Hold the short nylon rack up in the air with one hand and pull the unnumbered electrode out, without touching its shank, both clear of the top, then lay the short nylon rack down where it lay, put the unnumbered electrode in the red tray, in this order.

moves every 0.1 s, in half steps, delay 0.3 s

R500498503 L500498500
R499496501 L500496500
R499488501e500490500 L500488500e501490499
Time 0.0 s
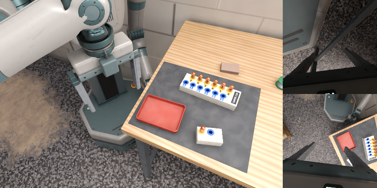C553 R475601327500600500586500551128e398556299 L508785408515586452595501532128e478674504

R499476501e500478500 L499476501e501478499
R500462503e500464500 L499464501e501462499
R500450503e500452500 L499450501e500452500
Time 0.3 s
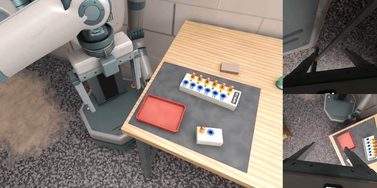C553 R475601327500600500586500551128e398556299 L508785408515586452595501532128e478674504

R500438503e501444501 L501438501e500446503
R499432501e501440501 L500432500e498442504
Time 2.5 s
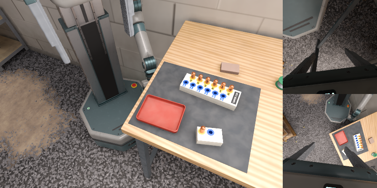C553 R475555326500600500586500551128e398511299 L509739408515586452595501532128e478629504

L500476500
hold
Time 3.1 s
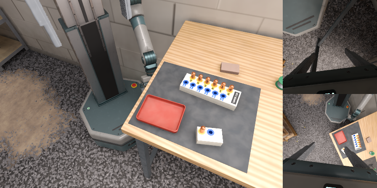C553 R475547327500600500586500551128e398501299 L508731408515586452595501532128e478619503

R511512506506530494500e486480502 L422516444489492529500
R514516506507538493497 L397512427486490538500
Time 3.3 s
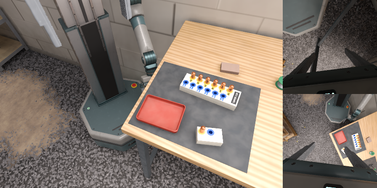C553 R475547327500600500586500551128e398501299 L508730408515586452595501532128e478619503

R517520506510544493500 L378500418485488545500
R518522508512548492500 L371486413483490546500
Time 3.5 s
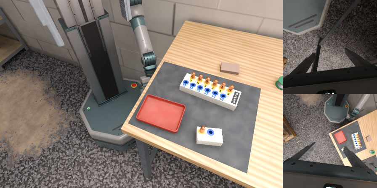C553 R475547327501600501588499547122e397500299 L505732405511586451594506533128e479619503

R518522508512550492500 L368470416483490549500
R520522509512550492500 L372454417483492549500
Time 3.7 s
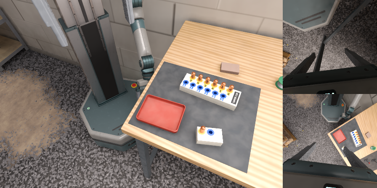C553 R477549327503600503593496537119e396499299 L497733399504585447592517535128e480621499

R520522509512548492500 L373438425483492552500
R520522506511548495500 L379426430484494553500
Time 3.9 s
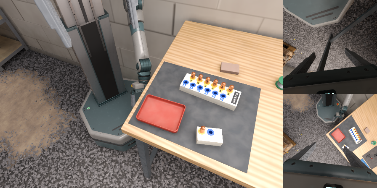C553 R478551327505600506597494524119e396500299 L487732392495583444588530537128e480622496

R520522506511548495500 L384416436486494552500
R520522506514550495492 L388408438487494553500
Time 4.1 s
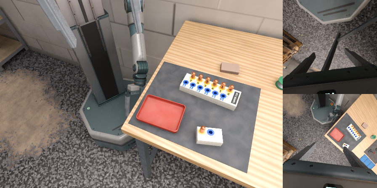C553 R479553328508599508599491511119e395501298 L477729385486579440582543538128e481623493

R518522505514550495500e490514498 L394398443490496554500
R518520505516550496500 L399392449492496555500
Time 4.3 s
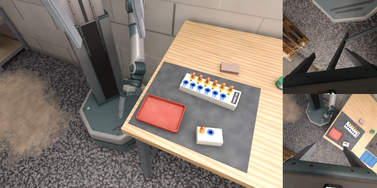C553 R481554328511599510599489497119e394503298 L467723380477573436574556537128e483623492

R518520505516548496500 L408386452493496554500
R518520505516548496500 L415380457496496554500
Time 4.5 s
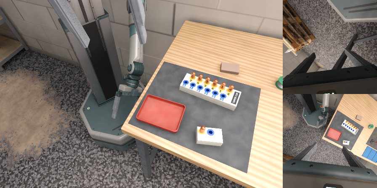C553 R483556328513598512598489483111e394505298 L459716375469568433565567537128e485624491

R518520505516548496500 L425376461499496554500
R518520505517548498493 L433374467501496554500e493500496
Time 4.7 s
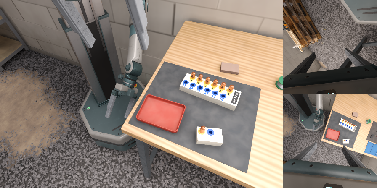C553 R484558328516598514595489470111e393505298 L451708371460561432554576536128e487624490

R517520503517548498500 L447370473507494554500
R517520503517548498491 L460368478511494553500
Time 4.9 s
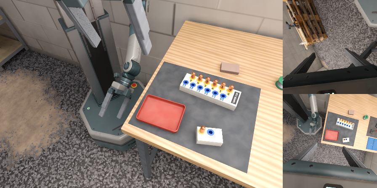C553 R486560329519597516590490457111e392507297 L445699367453554430542583536128e488624489

R517520503518548499500 L479368484514492550500
R517520503518548499500 L495370489519490549497
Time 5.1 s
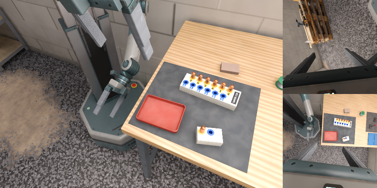C553 R487562329522596518583491445111e391509297 L439689364447547430529588537128e488624489

R520518503518546499500 L513372493521488546500
R517518503520546501500 L528374495523484544500
